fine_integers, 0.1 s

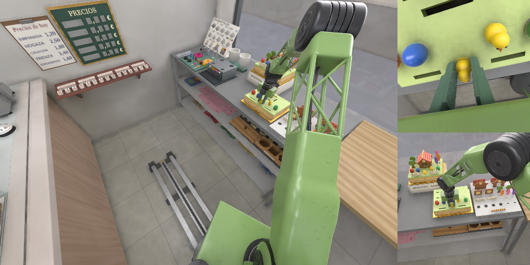R 949 224 54, 0 0 -100, -44 -90 0, 23. Camera 6 230 761, 54 29 -79, 47 -88 0
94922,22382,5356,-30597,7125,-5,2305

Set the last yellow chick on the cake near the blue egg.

94918,22364,4986,-30608,7128,-8,2076
